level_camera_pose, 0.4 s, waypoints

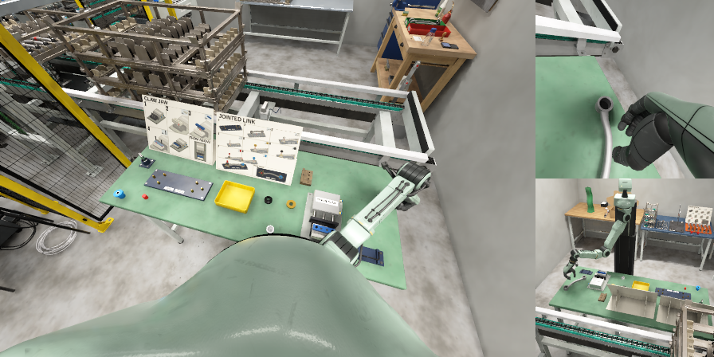R 516 726 365, -23 97 -8, 95 24 20, 31, tips 20 31 149, 31 81 150, 8 81 150, -13 49 80. Base. Camera 1674, 0 82 57, 100 0 0
R629681341477597492595524520031t500500500i500500500m500500500r500500500 B500500500

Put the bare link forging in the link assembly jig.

R628680341491599510597511480031m500501500
